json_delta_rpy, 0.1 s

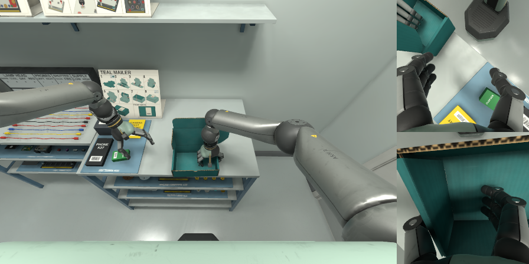R 532 -61 873, 0 -5 -100, -3 100 -5, 74, tips 0 -47 145, 23 41 147, 0 44 146, -23 43 146. L 524 275 1011, -21 -41 -89, -58 78 -22, 106, tips 0 62 145, 23 -62 147, 0 -61 147, -23 -62 147. Base. Head 0 52. Camera 128 0 1641, 61 0 -79, 0 -100 0

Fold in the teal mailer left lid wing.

{"right": {"position": {"x": 7.3, "y": 14.1, "z": 0.1}, "grip": 0.65, "index": {"index_x": 0.0, "index_y": 1.4, "index_z": 0.1}, "middle": {"middle_x": 0.0, "middle_y": 0.9, "middle_z": 1.0}, "ring": {"ring_x": 0.0, "ring_y": 1.6, "ring_z": 0.7}}, "left": {"position": {"x": -2.9, "y": 10.8, "z": 3.9}, "rotation": {"roll": 2.9, "pitch": -3.1, "yaw": -4.9}, "grip": 0.87}}
